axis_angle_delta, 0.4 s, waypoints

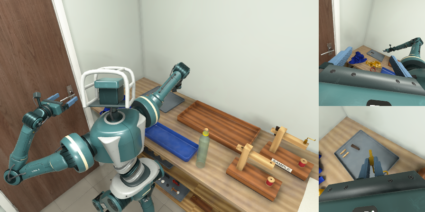R 311 -733 991, 59 -43 -69, -59 -81 0, 13. L 304 103 1326, 41 -91 -7, -91 -41 6, 110. Base. Camera -669 391 1944, 56 -56 -61, -71 -70 -1

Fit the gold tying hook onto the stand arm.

right position: -0.1 0.0 0.0; rotation: -0.03 -0.98 0.21 0.1; gripper: 0.0
left position: -0.1 0.0 0.0; rotation: 0.07 -0.60 0.79 0.1
base: -10.6 -0.3 -8.5
